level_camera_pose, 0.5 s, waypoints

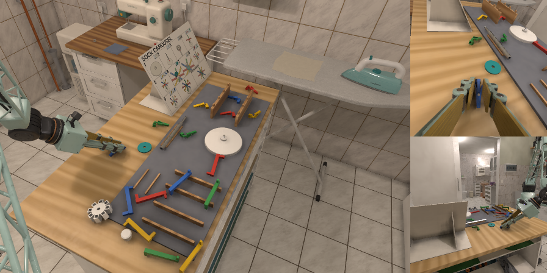R -330 851 766, 62 69 38, 60 -11 -79, 20. Base. Camera 1726, 2 72 70, 100 -3 0
R418713442562569538560489421020 B500500500

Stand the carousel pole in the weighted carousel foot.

R418713441562569538560489421034
